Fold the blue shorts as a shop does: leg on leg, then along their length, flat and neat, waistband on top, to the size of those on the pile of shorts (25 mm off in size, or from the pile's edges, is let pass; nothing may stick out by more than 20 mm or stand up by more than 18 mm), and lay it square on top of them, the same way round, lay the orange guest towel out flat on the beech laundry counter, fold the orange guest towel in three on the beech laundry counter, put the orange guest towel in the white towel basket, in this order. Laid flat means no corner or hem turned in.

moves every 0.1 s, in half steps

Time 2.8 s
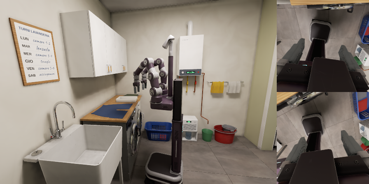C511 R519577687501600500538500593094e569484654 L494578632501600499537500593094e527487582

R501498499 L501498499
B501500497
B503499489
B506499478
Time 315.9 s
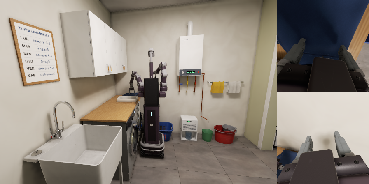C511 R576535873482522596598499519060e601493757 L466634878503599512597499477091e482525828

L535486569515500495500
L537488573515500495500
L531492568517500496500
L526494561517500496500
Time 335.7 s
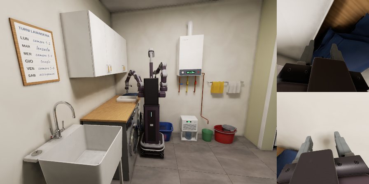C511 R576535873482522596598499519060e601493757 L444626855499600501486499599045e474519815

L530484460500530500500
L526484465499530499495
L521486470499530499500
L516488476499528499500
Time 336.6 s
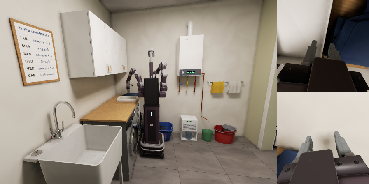C511 R576535873482521596598499519060e601493757 L450622846500600501517499599034e478512809

L503508500500500500494
L506518503499498499489
L507526504
L506530505500498500495
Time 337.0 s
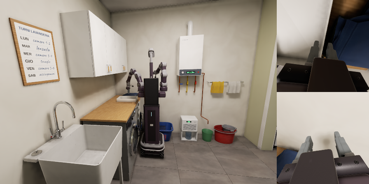C511 R576535873482521596598499519060e601493757 L450625847500600500516500599023e477514811

L504532504
L504530501500498500500
L506528500
L504526498
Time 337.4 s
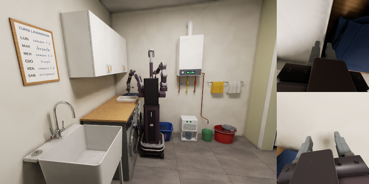C511 R576535873482522596598499519060e601493757 L451632848501600500515500599018e475519815

L503526497
L503524497500500500497
L503518497
L501512499
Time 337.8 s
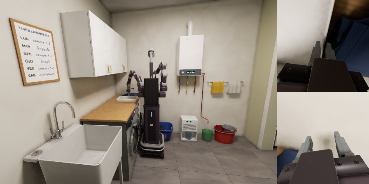C511 R576535873482522596598499519060e601493757 L451637847501600499515500599015e474522817

L501506496
L501502493
L501498490
L499498489
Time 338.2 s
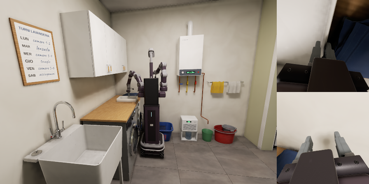C511 R576535873482522596598499519060e601493757 L451639847501600500515500599015e473522817

L499498489
L501498487
L501498487
L499498486
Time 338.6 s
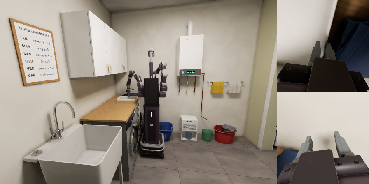C511 R576535873482522596598499519060e601493757 L451639845501600500515500599015e473522816

L499498486
L501498484
L499498486
L499498486
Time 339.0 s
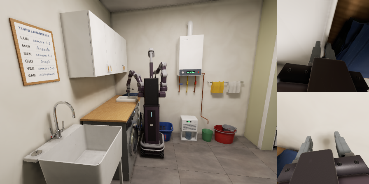C511 R576535873482521596598499519060e601493757 L450639842501600500515500599015e472521815

L499498489
L501498490
L501498493
L500496494
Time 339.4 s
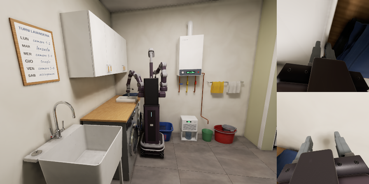C511 R576535873482521596598499519060e601493757 L450639840501600500515500599015e472521814

L501490496
L501482499500500500503
L504472501
L503464503
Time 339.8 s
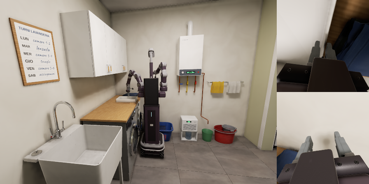C511 R576535873482521596598499519060e601493757 L450637840501600500515500599018e473519813

L503466503
L501472501
L503482500
L501492499
